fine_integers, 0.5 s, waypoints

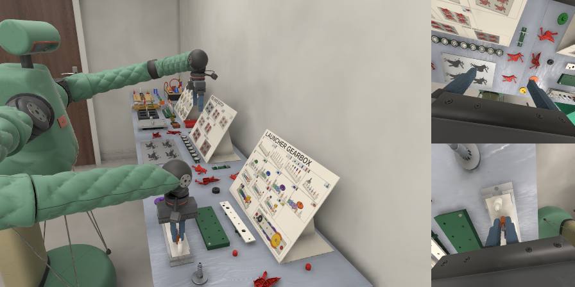R 543 -591 43, 0 0 -100, -100 -3 0, 11. L 729 -24 300, 0 0 -100, 0 -100 0, 110. Base. Camera 452 -1259 613, 27 89 -37, 96 -28 3
54250,-59080,4275,22567,-21838,29,1120,72915,-2372,30020,-31388,-7,29,11000,0,0,0

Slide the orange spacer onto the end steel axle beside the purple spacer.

54187,-59140,4310,22564,-21840,29,2619,72928,-2381,30009,-31396,-8,34,11000,-2,-1,4
